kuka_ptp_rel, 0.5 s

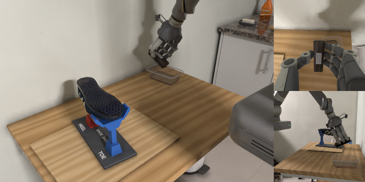R joints 14 36 -1 100 28 25 35, 729 -127 174, 46 7 -88, 8 -100 -4, 28, tips 0 -28 176, 30 22 178, 0 23 177, -30 24 177. Torso joints 783. Base. Camera -90 613 588, 70 -52 -49, -60 -80 -1

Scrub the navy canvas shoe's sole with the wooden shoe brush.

PTP_REL {A1 -24.10, A2 -8.26, A3 -15.29, A4 7.22, A5 -6.25, A6 4.56, A7 28.29}
GRIP(13.0)
